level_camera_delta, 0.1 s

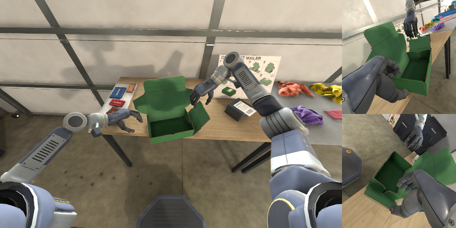R 161 444 457, 0 100 0, -97 0 -25, 52, tips 15 13 124, 21 80 126, 4 80 125, -12 81 122, -28 82 110. L -171 479 342, 48 87 6, -58 37 -73, 44, tips 15 -17 125, 21 -76 125, 4 -76 125, -12 -77 121, -27 -79 109. Base. Head 0 49. Camera 1401, 0 75 66, 100 0 0

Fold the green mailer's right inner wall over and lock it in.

R547501511500500499499t500500500i500500500m500500500r500500500l500500500 L510502501507512511501t500500500i500500500m500500500r500500500l500500500 B500500500 E500500
